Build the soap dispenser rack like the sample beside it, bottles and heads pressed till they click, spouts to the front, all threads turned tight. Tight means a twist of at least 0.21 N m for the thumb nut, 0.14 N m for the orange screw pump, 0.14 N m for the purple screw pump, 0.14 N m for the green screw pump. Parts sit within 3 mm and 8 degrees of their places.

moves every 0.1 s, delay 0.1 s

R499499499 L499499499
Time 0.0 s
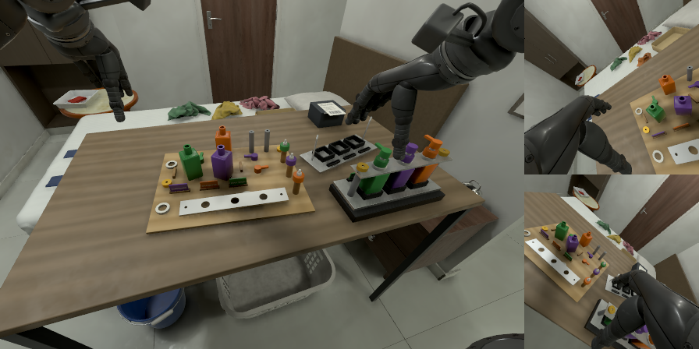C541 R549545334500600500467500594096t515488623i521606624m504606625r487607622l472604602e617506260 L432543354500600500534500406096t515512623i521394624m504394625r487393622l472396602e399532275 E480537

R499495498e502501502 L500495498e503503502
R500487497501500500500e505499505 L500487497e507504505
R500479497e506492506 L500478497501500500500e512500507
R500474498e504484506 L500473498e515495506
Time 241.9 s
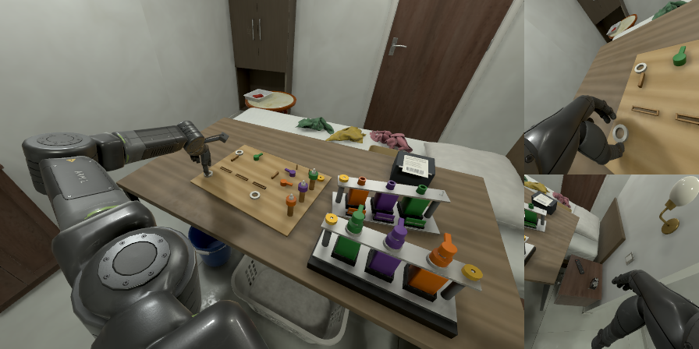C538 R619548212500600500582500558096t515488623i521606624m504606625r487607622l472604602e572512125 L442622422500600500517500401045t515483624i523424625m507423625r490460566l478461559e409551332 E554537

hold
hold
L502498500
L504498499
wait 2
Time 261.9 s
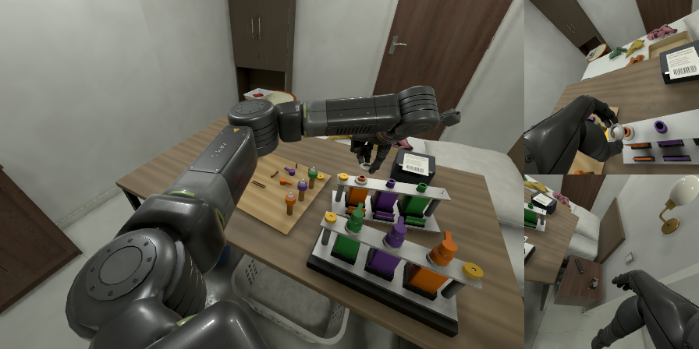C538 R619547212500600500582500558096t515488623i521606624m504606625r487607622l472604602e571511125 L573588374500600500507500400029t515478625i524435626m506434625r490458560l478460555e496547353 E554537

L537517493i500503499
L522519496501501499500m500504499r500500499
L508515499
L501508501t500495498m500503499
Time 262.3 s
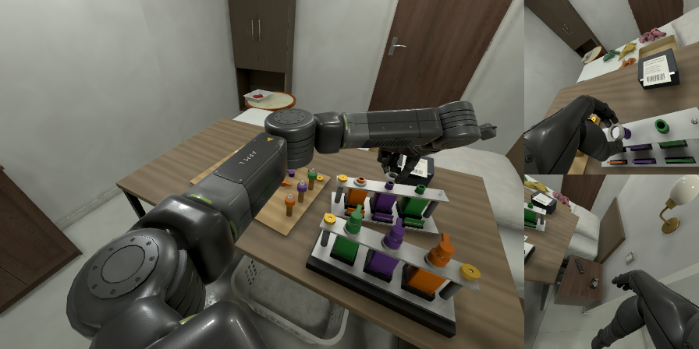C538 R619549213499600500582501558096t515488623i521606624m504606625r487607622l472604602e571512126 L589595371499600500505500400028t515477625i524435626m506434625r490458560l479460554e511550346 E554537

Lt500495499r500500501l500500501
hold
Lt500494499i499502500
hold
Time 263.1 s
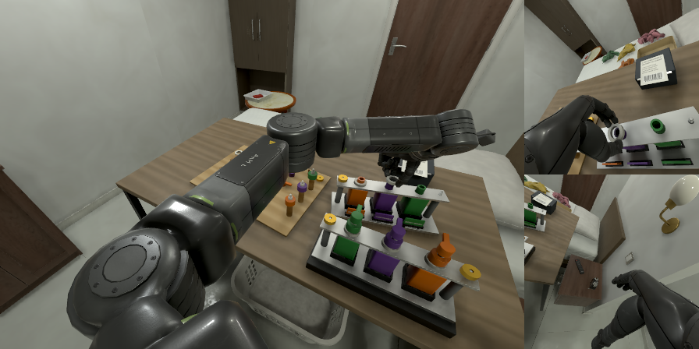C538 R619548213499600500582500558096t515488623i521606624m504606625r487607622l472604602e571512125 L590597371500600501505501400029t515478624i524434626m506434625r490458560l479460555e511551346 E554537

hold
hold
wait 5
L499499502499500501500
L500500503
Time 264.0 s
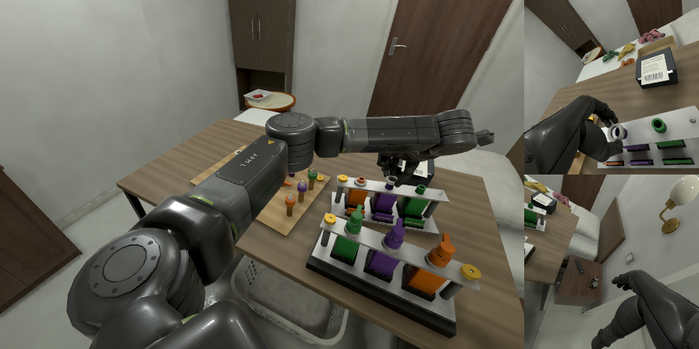C538 R619548213499600500582500558096t515488623i521606624m504606625r487607622l472604602e571512125 L590597371500600501505501400029t515478624i524434626m506434625r490458560l479460555e511551346 E554537

L500500503
hold
hold
L499499500
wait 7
L499499499503500500500
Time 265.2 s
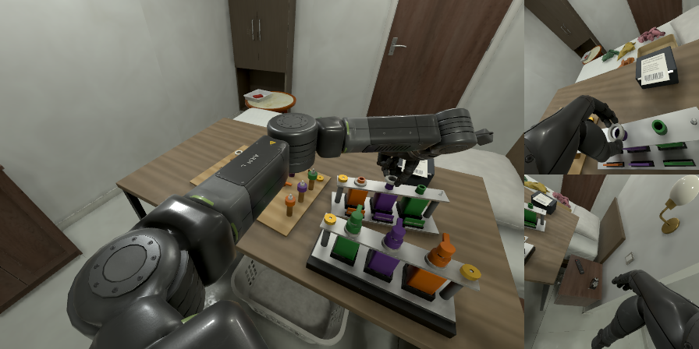C538 R619548213499600500582500558096t515488623i521606624m504606625r487607622l472604602e571512125 L590597372499600500505500400029t515478624i524434626m506434625r490458560l479460555e512551345 E554537

L499499498506500500500
L499499496509501501500
L499500496512500501500
L500500495515500501500
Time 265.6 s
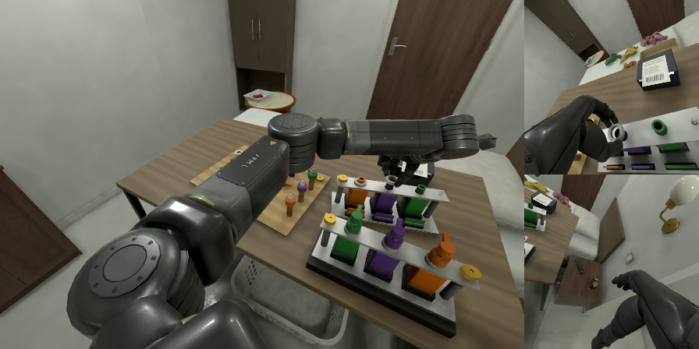C538 R619548213499600500582500558096t515488623i521606624m504606625r487607622l472604602e571512125 L590597371499600507505507400029t515478624i524434626m506434625r490458560l479460555e512552345 E554537

L500500495516500500500
L499500495513500500500
L499501497509500500500
L499503499
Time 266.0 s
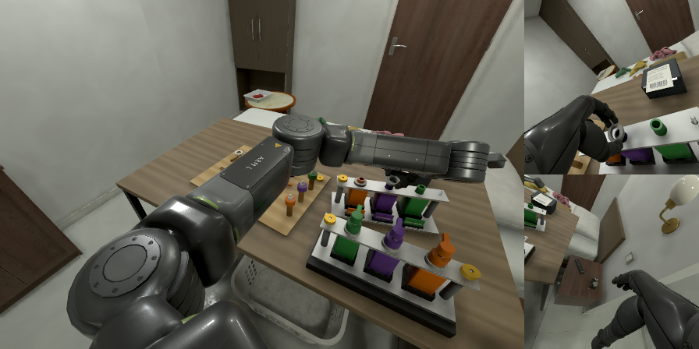C538 R619548213499600500582500558096t515488623i521606624m504606625r487607622l472604602e571512126 L590598370498596527504528404029t515478624i524434626m506434625r490458560l479460555e514552344 E554537

L498504500
L498503502
L498501504
L499499504498500500500e501496500
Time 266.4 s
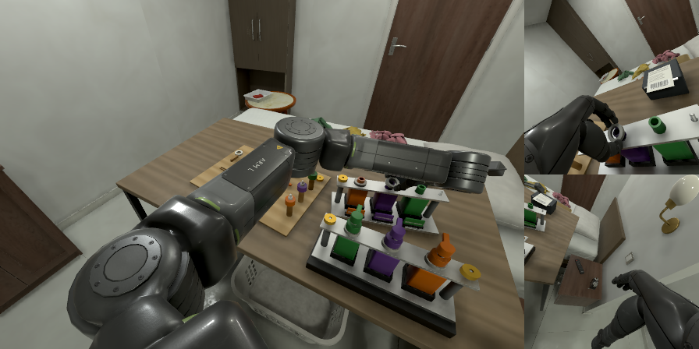C538 R619548213499600500582500558096t515488623i521606624m504606625r487607622l472604602e571512126 L590599370498595531504531405029t515478624i524434626m506434625r490458560l479460555e514553344 E554537

L499499503495500500500
L499498503491500499500
L498499503487500499500
L498500504485500499500
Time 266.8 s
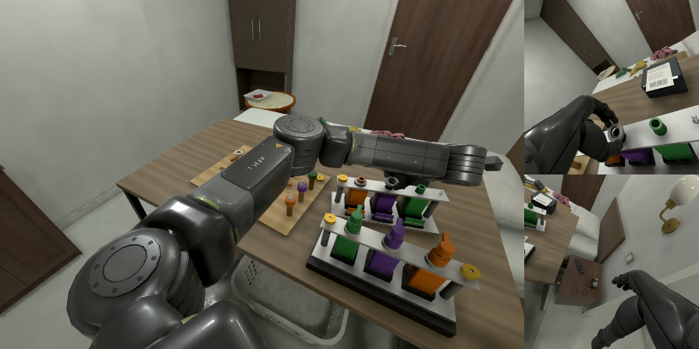C538 R619548213499600500582500558096t515488623i521606624m504606625r487607622l472604602e571512126 L590599371498597525504525403029t515478624i524434626m506434625r490458560l479460555e513552344 E554537

L498501505485500499500
L499500504488500499500
L499500502491500499500
L499501500495500500500
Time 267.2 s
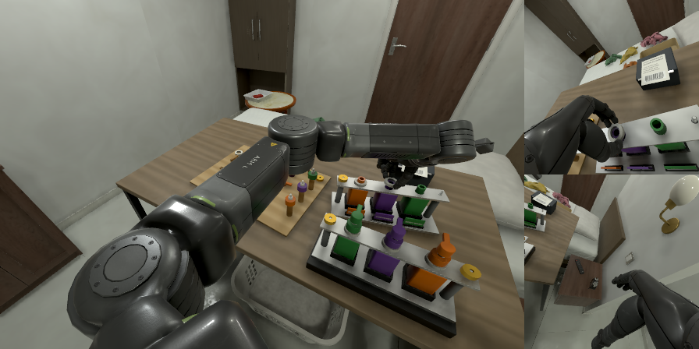C538 R619548213500600500582500558096t515488623i521606624m504606625r487607622l472604602e571512125 L590600372499600505505505400029t515478624i524434626m506434625r490458560l479460555e512552345 E554537

hold
L499501500
hold
hold
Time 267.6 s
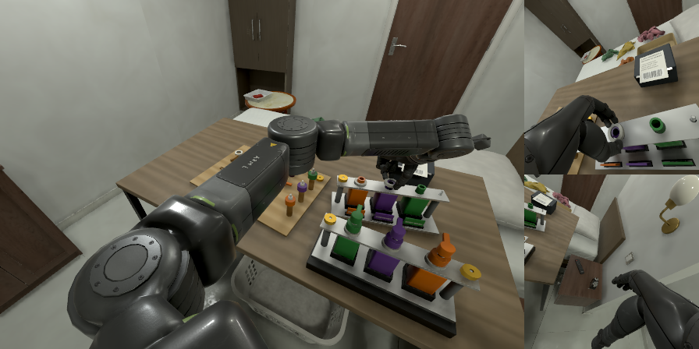C538 R619548213499600500582500558096t515488623i521606624m504606625r487607622l472604602e571512125 L590600371499600500505500400029t515478624i524434626m506434625r490458560l479460555e512553345 E554537

hold
L499503500
L499507500
L498508500
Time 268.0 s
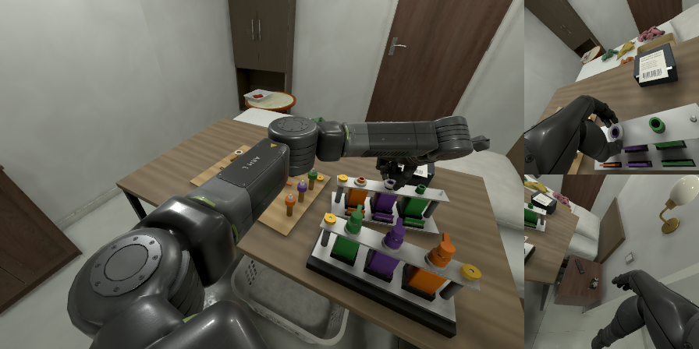C538 R619548213499600500582500558096t515488623i521606624m504606625r487607622l472604602e571512125 L590602371499600500505500400029t515478624i524434626m506434625r490458560l479460555e512553345 E554537

L498505501
L498503501
L499501500
hold
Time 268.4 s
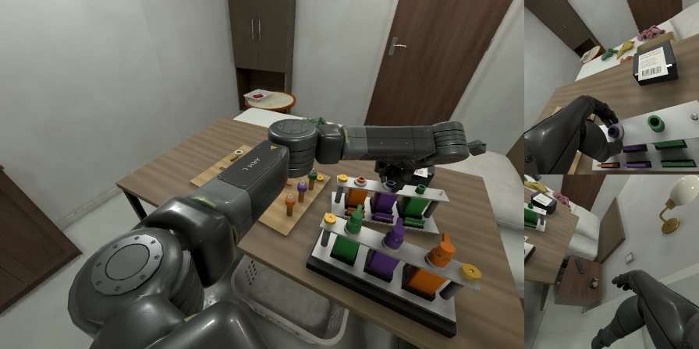C538 R619548213499600500582500558096t515488623i521606624m504606625r487607622l472604602e571512125 L590604372499600501505501400029t515478624i524434626m506434625r490458560l479460555e512555345 E554537

L499500500
hold
Lt500497500i500501500m500502500
Lt500499500i500499500m500501500
Lt500501500m500499500
Lt500502500i500498500m500498500
Lt500502500i500497500m500497500
Lt500503500i500496500m500497500
Lt500505500i500488500m500493500r500500502l500500502
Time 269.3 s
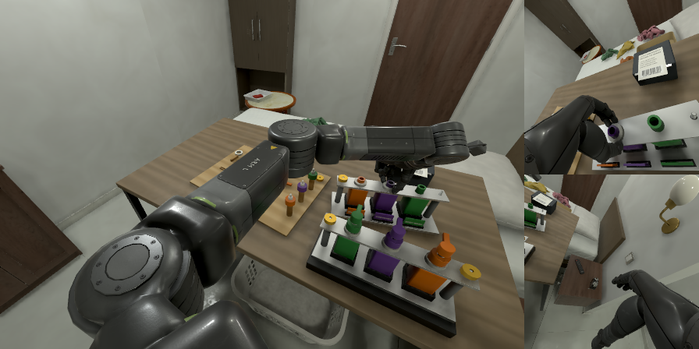C538 R619548213499600500582500558096t515488623i521606624m504606625r487607622l472604602e571512126 L590604372499600500505501400033t514480625i524433626m506432625r490458560l479460555e512555345 E554537

Lt500502500l500501503
Li500495500m500494500l500501504
Lt501499500i500501500m500496500r500500502
hold
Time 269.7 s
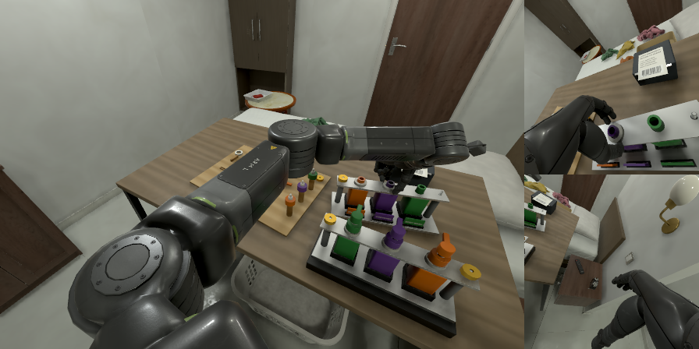C538 R619548213499600500582500558096t515488623i521606624m504606625r487607622l472604602e571512125 L590604372499600500505500400044t514483625i524422626m506425625r490459562l478461558e512555345 E554537

Lr499500502
hold
Lm500501500r500501501
Lr500501501l501500501
L499498500
L499491500m500501500r500500501
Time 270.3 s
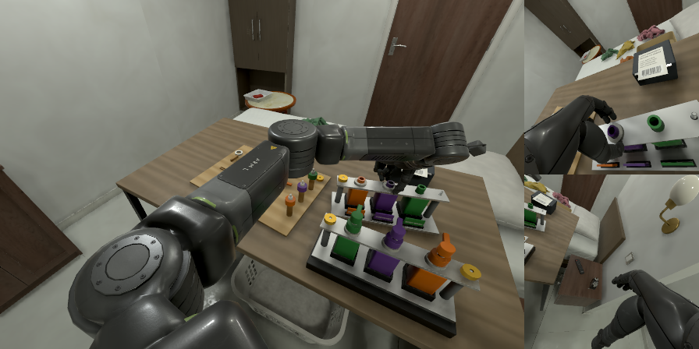C538 R619548213499600500582500558096t515488623i521606624m504606625r487607622l472604602e571512125 L590604372499600500505500400043t515482625i524424626m506424625r490459565l479461560e512555345 E554537

L497482500t500499500i500501500m501500500r500500501
L489472499500501500500m500501500e490485506
L478467499500502500500e478482512
L463472499500503500500e465485518
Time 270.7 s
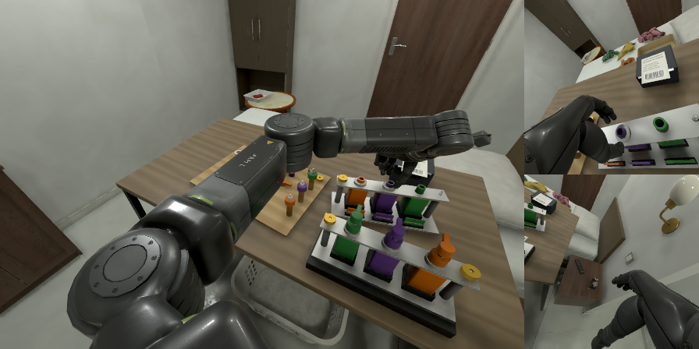C538 R619548213499600500582500558096t515488623i521606624m504606625r487607622l472604602e571512125 L589598371499600500504501400042t515482625i524425626m507424625r490459566l479461560e510552346 E554537

L451482498
L445491498499502500500
L444498498499503500500
L445503498499503500500
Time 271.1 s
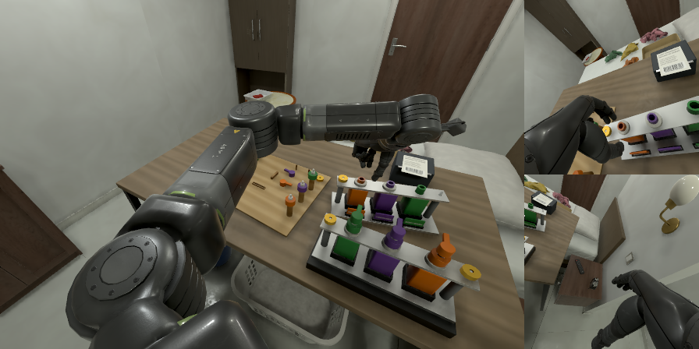C538 R619548213499600500582500558096t515488623i521606624m504606625r487607622l472604602e571512125 L569590371500600501500501400042t515482625i524425626m506425625r490460566l479461560e493548354 E554537

L445506497500503500500
L445508497e443504505
L445509497499502500500e445502500
L447511497499503501500
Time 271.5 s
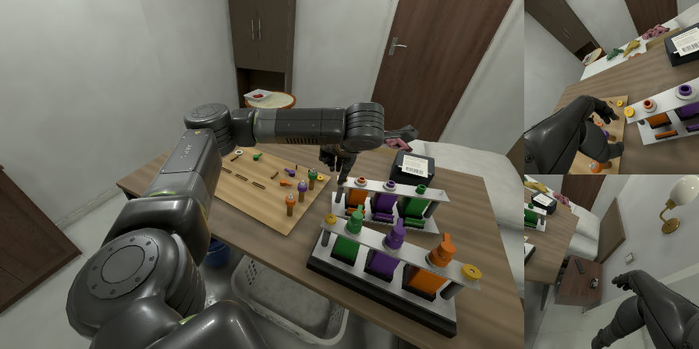C538 R619548213499600500582500558096t515488623i521606624m504606625r487607622l472604602e571511125 L546592369500600501497501400042t515482625i524425626m506425625r490460566l479461560e470550358 E554537

L447512497499503501500
L451515497500503501500
L456513498500502500500
L467512498
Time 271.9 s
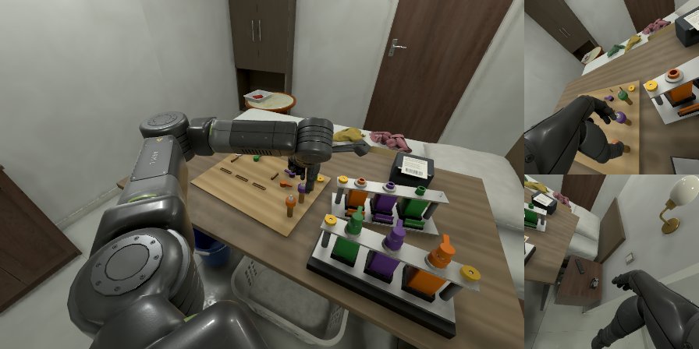C538 R619549213500600500582500558096t515488623i521606624m504606625r487607622l472604602e572512125 L526599368500600501492501400042t515482625i524425626m506425625r490460566l479461560e448553356 E554537

L478509499499501500500
L490505500
L497502500
hold
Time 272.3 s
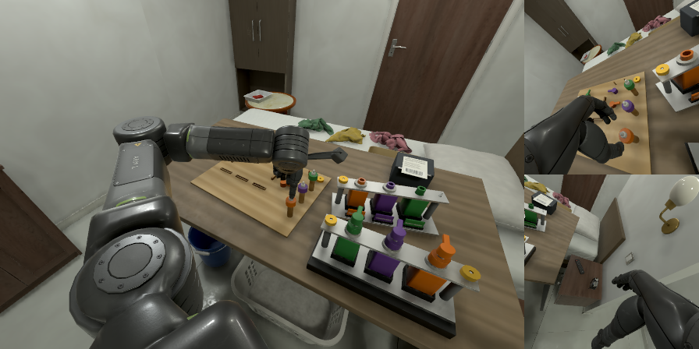C538 R619549213500600500582500558096t515488623i521606624m504606625r487607622l472604602e572512126 L518602368500600500491500400042t515482625i524425626m506425625r490460566l479461560e437553352 E554537

hold
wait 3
L502500501
hold
L502500500
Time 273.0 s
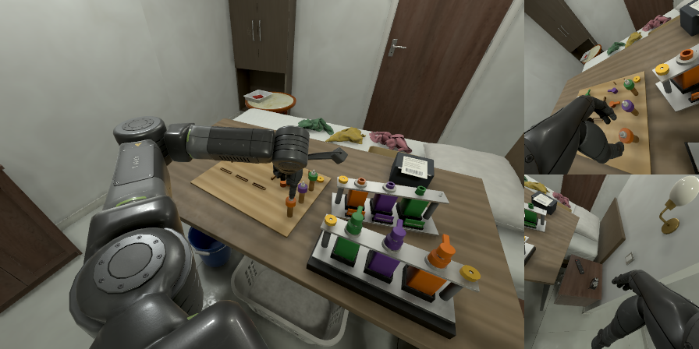C538 R619549213500600500582500558096t515488623i521606624m504606625r487607622l472604602e572512125 L518602368500600500491500400042t515482625i524425626m506425625r490460566l479461560e437553352 E554537

hold
hold
hold
L499504500
L498509499
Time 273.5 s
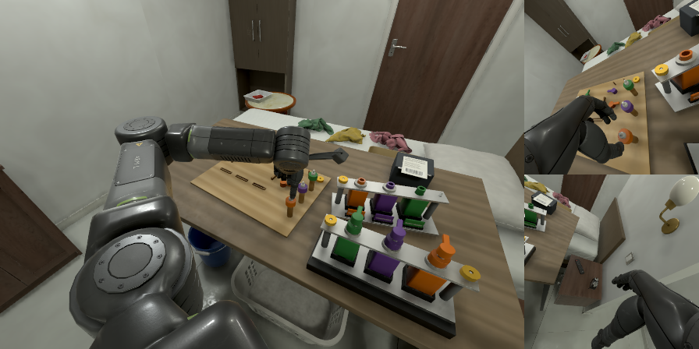C538 R619549213500600500582500558096t515488623i521606624m504606625r487607622l472604602e572512125 L518602368500600500491500400042t515482625i524425626m506425625r490460566l479461560e437553352 E554537

L498517499
L500521500501500500500
L501521500
L501517500t500497500i500504500m500502501
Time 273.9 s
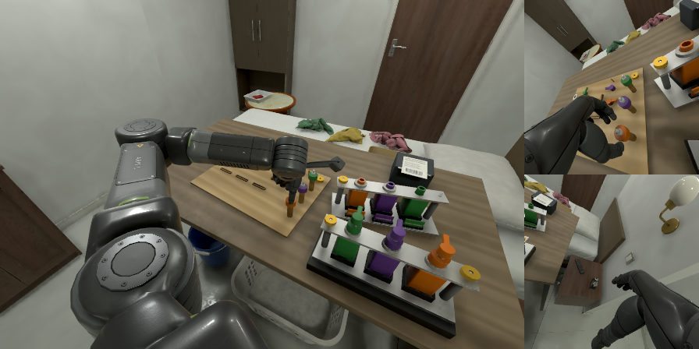C538 R619549213500600500582500558096t515488623i521606624m504606625r487607622l472604602e572512126 L517608368500600500491500400042t515482625i524425626m506425625r490460566l479461560e437554352 E554537

L500511500i500503499m500501500
L500507500t500492499i500505499m500503499r500500498l500500498
Lt500499500i500501500m500501500r500501500l500500499
Lt500496499i500503500m500503500r500500499
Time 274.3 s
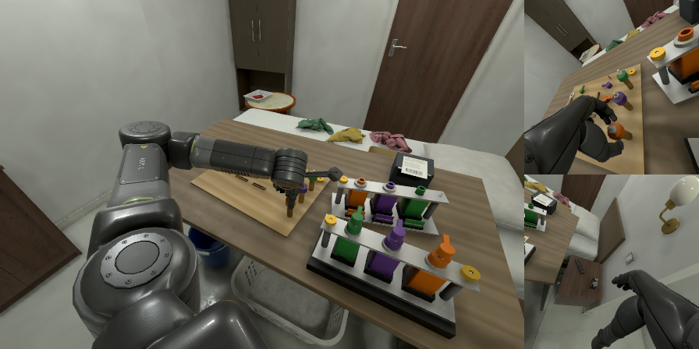C538 R619549213500600500582500558096t515488623i521606624m504606625r487607622l472604602e572512125 L517614368500600501491501400035t515478624i524429625m506427625r490460566l479461560e437556352 E554537

Lt500501500i500499500m500501500r500500501l500500501
Lt500496500i500505500m500505500
Lm500505500
Lt500496500
Lt500501500i500499500m500505500
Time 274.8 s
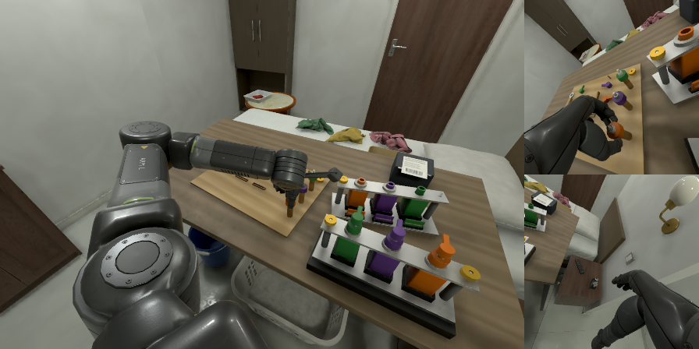C538 R619549213500600500582500558096t515488623i521606624m504606625r487607622l472604602e572512125 L517614368500600501491501400028t515475624i524432626m506432625r490460566l479461560e437556352 E554537

Lt500497499i500502499m500501499
Lt500492498i499505499m500502499r500500498l500500498
Lt501490498m500502499r500500497l501500497
Lr500500497
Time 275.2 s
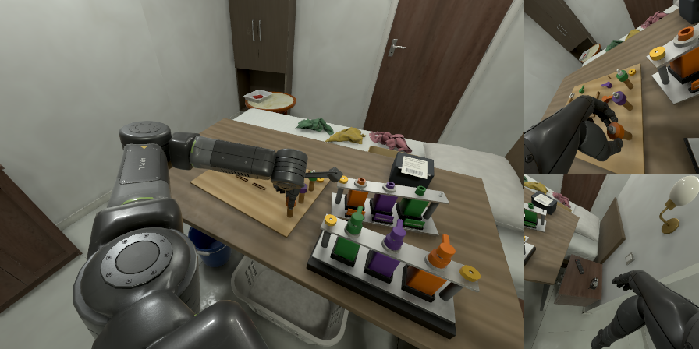C538 R619549213500600500582500558096t515488623i521606624m504606625r487607622l472604602e572512125 L517614368500600501491501400027t515475624i524433625m506433625r490460566l478461559e437556352 E554537

Lm500503499r500500497l501499497
Lr500500497
Li500505499r500500497l500500498
Lr500500497l500500498
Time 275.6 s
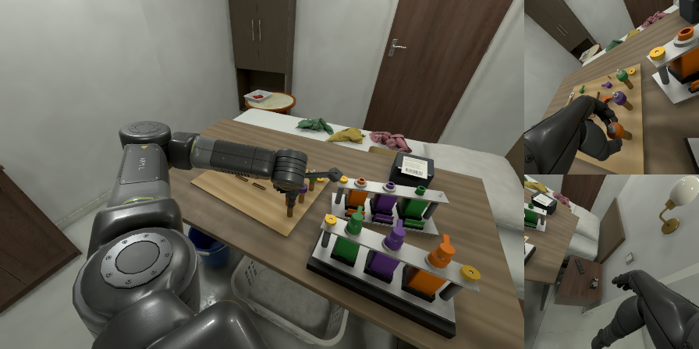C538 R619549213500600500582500558096t515488623i521606624m504606625r487607622l472604602e572512126 L517614368500600501491501400026t515474624i524433626m506433625r490460561l479460555e437556352 E554537

Ll500500498
L501499500t501491498m500504499r500499497l500499498
L501491500l500499498
L501480500i499506499
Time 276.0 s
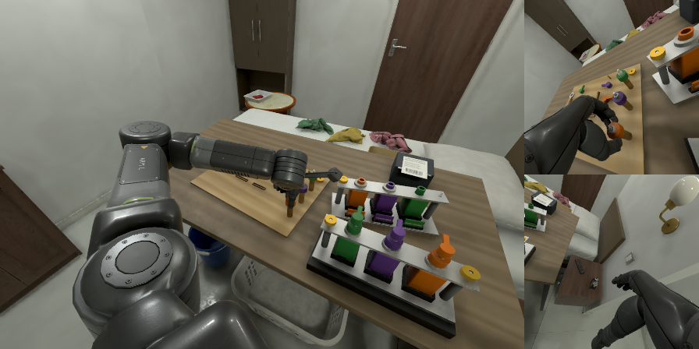C538 R619549213500600500582500558096t515488623i521606624m504606625r487607622l472604602e572512125 L517614368500600501491501400026t515474624i524433626m506433625r490460558l479460553e437556352 E554537

L500465501i499506498r500499499l500499499
L503455501500499500500l500499499
L516453502500496500500t501490498r500499499
L531457505500492500500e542489515
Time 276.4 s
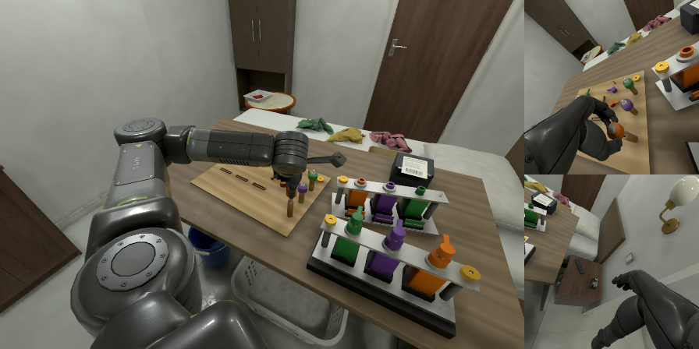C538 R619549213500600500582500558096t515488623i521606624m504606625r487607622l472604602e572512125 L518601368500600501492501400026t515474624i524434625m506434625r490459557l478458551e437554352 E554537

L543467507500490501500t501489498r499498499
L550473509500489501500
L553479509500490500500m500504498
L554483509500490500500e563484502
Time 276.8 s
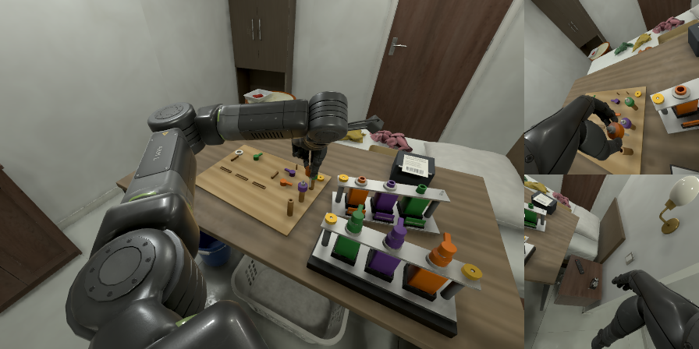C538 R619548212500600500582500558096t515488623i521606624m504606625r487607622l472604602e571511125 L533586370500600501505501400025t515474624i524434625m506433625r490457556l478458551e457548357 E554537

L555487509500490500500e562475497
L554490509501489500500e559476492
L552496509502490500500e558487489
L548500508501491499500e553494486
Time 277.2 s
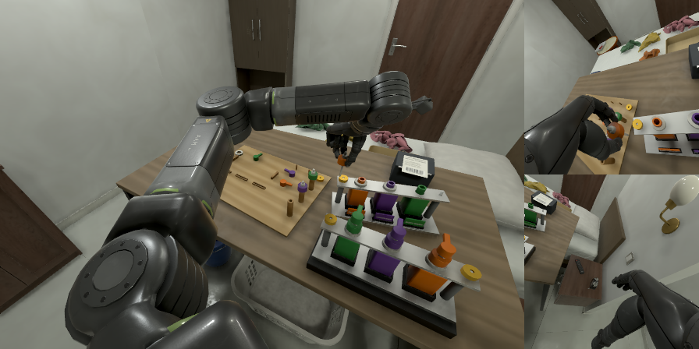C538 R619548213499600500582501558096t515488623i521606624m504606625r487607622l472604602e572512125 L555580374499600500519500402025t515474624i524434625m506434625r490457556l478458551e482541356 E554537

L535508507501493499500
L520511505501495499500
L506509503
hold
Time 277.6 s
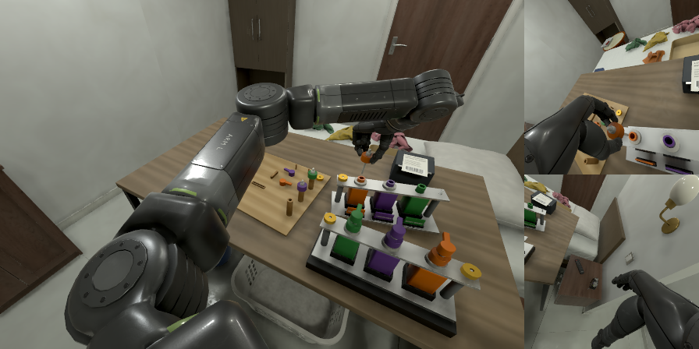C538 R619548212499600500582500558096t515488623i521606624m504606625r487607622l472604602e571511125 L570582376499600501529501404025t515474624i524434625m506434625r490457556l478458551e498540351 E554537

L498500500
hold
hold
hold
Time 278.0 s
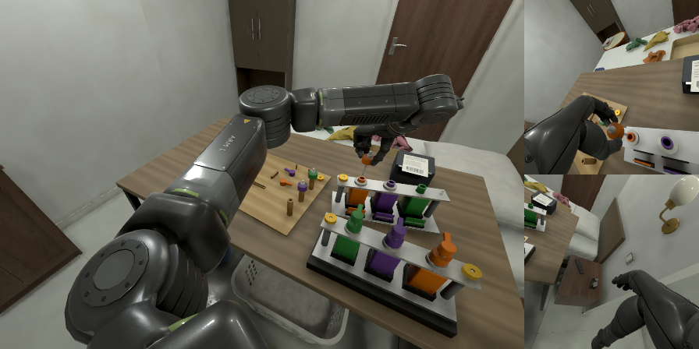C538 R619548212500600500582500558096t515488623i521606624m504606625r487607622l472604602e571511125 L571583376499600501530501405025t515474624i524434625m506434625r490457556l478458551e499540351 E554537

hold
L498499500t502489497m500504499
hold
hold
hold
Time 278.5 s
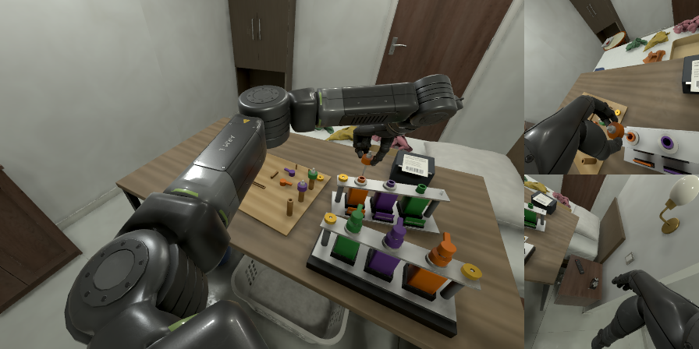C538 R619548212500600500582500558096t515488623i521606624m504606625r487607622l472604602e571511125 L570583376499600501530501405025t516473624i524433625m506433625r490457556l478458551e499540351 E554537

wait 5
L499501500498500501500
L499505501497500502500
L499512501496500502500
L499519502496500500500
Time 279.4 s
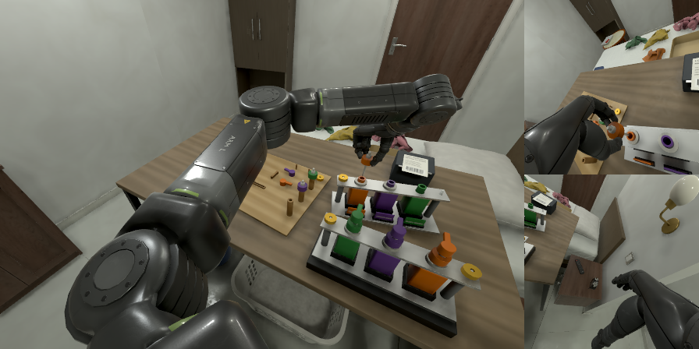C538 R619548212500600500582500558096t515488623i521606624m504606625r487607622l472604602e571511125 L570584376498600499530500405025t516473624i524433625m506433625r490457556l478458551e500541351 E554537

L499522502495500498500
L498522503495500498500
L498519502495500498500
L498516502496500499500
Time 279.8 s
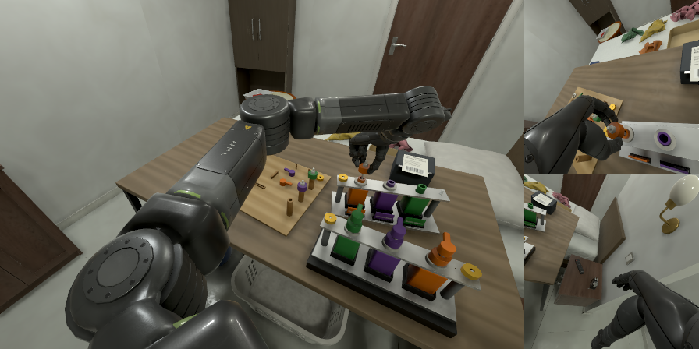C538 R619548212499600500582500558096t515488623i521606624m504606625r487607622l472604602e571511125 L570593377499600493530493405025t516473624i524433625m506433625r490457556l478458551e499545352 E554537

L499511501
L499506500
L500503498
L500501496
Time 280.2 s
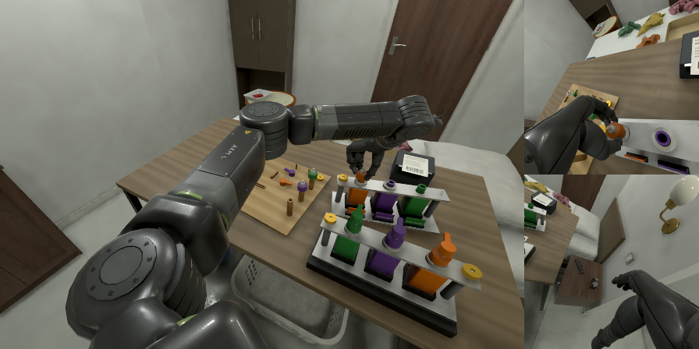C538 R619548212500600500582500558096t515488623i521606624m504606625r487607622l472604602e571511125 L570598377500599489530490405025t516473624i524433625m506433625r490457556l478458551e498548352 E554537

L500501496503500501500
L500501498505500501500i498508498m500503499
L500501499507500502500e504496498
L500500499506500502500
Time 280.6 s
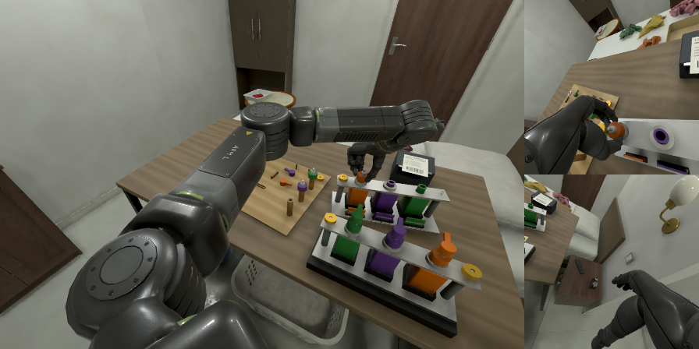C538 R619548212500600500582500558096t515488623i521606624m504606625r487607622l472604602e571511125 L570599376499600493530493405025t516473624i524433625m506434625r490457556l478458551e499548352 E554537

L499500499504500501500
Lt500493499i499506499m500501500
hold
Lt500491498i499507498m500502499
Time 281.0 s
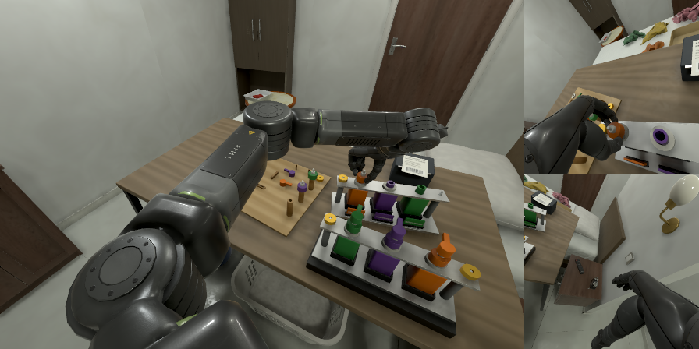C538 R619548213499600500582500558096t515488623i521606624m504606625r487607622l472604602e571512125 L570599376497600499530500405026t516473624i524433626m506434625r490457556l478458551e500548351 E554537

Lt500490497m500503499
L499500500500501500500t500491498
L499500500500504499500i499506499m500502500
L499500500501506498500t500493499
L498499500501507498500
L499500501500519498500t500494499
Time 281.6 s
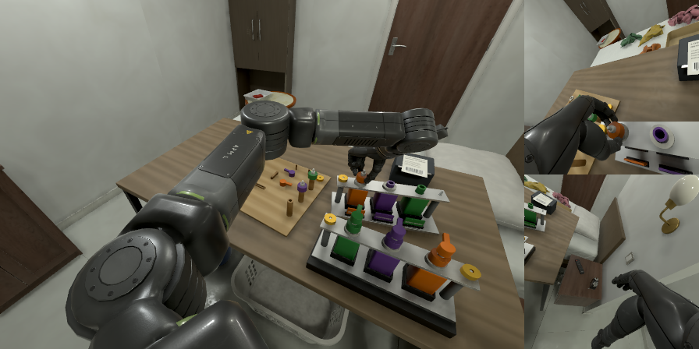C538 R619548213499600500582500558096t515488623i521606624m504606625r487607622l472604602e571512125 L570599376499600500525500403025t515473624i524432626m506433625r490457556l478458551e498548352 E554537

L499500501499538499500r500500501
L498500501500552499500e452500513
L498500500500557499500l501500501
L499500500500556500500
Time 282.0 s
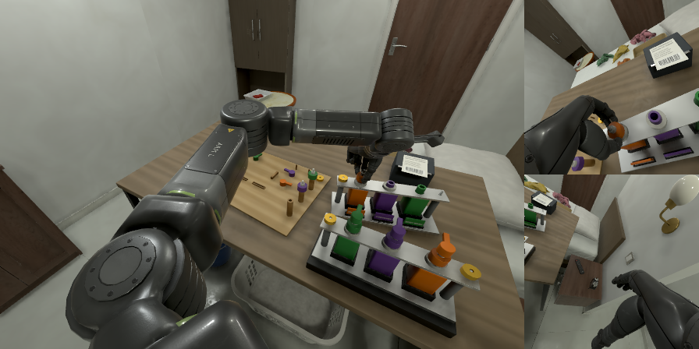C538 R619548212500600500582500558096t515488623i521606624m504606625r487607622l472604602e571511126 L570599377500600500480500402025t515474624i524433626m506434625r490457556l478458551e486547356 E554537

L499500500500553500500m500501500r500501500e465502503
L499501500500551499500
L499500500500546499500
L499500500500543499500t500495499
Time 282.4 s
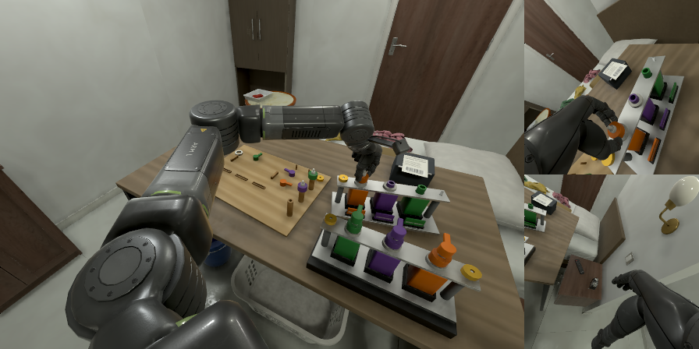C538 R619548213500600500582500558096t515488623i521606624m504606625r487607622l472604602e571512125 L571600377499600500418499442026t516473624i524432626m506433625r490457557l478458552e472549358 E554537

L500500500499542500500e503506500
L500500500499543500500
L500500500500543500500e521517499
L499500500500547499500e532524497
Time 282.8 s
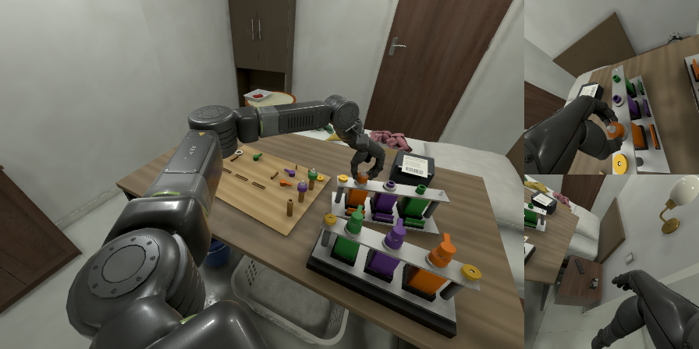C538 R619548213499600500582500558096t515488623i521606624m504606625r487607622l472604602e571512125 L571599377499600500400499499026t515473624i524432626m506433626r490458557l478458552e472552358 E554537

L499500500499551500500
L499500499t500497499i500503499
L499500499500491500500t501500500i500501500m500501500
L498500499501461500500t501500500i500498500m500499500
